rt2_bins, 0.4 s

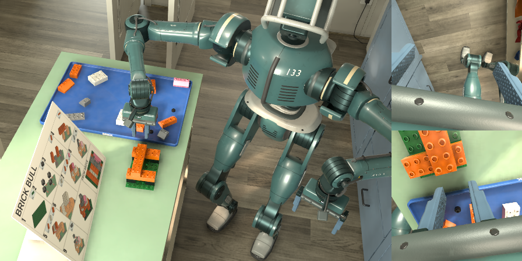R 407 -317 95, 0 0 -100, 44 -90 0, 33. L 441 329 220, 0 0 -100, 0 -100 0, 110. Base. Camera 1268 391 1335, -59 -34 -74, -56 82 8

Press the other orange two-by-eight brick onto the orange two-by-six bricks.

0 70 89 124 127 128 120 187 128 128 128 128 128 128 0 128 128 128
